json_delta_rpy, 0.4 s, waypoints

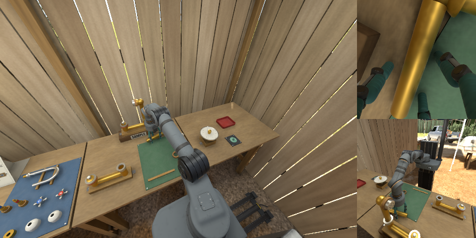R 703 46 14, 0 -4 -100, -34 -94 4, 76. Base. Camera 15 134 810, 69 -31 -66, -41 -91 0

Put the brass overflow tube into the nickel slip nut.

{"arm": {"position": {"x": 1.5, "y": -1.2, "z": -5.0}, "rotation": {"roll": -0.7, "pitch": -0.4, "yaw": -0.1}, "grip": 0.26}, "base": {"forward": 0.0, "left": 0.2, "turn_left": 0.0}}
